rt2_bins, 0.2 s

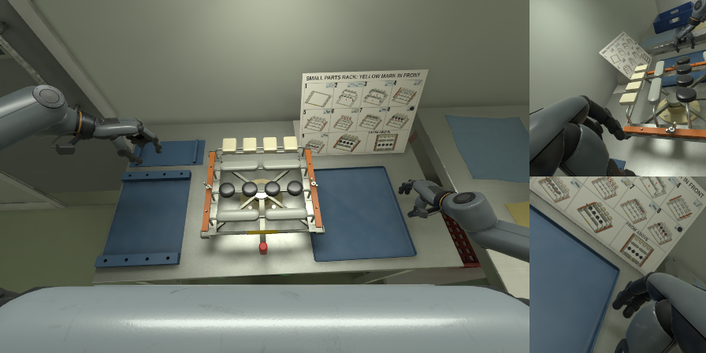R 428 -474 46, 0 -1 -100, 100 -4 0, 64, tips 17 6 124, 27 87 125, 6 86 125, -13 40 67. L 494 321 231, -12 -23 -97, -64 76 -11, 24, tips 17 -18 124, 26 -74 125, 6 -44 75, -13 -40 66. Base. Head 0 60. Camera 117 -1 753, 50 0 -87, 0 -100 0

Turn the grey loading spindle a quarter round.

0 119 156 149 126 128 157 86 128 128 128 128 128 128 128 128 128 128 128 128 128 128 128 128 128 128 191 128 128 128 128 128 128 128 128 128 128 128 128 128 128 128 128 128
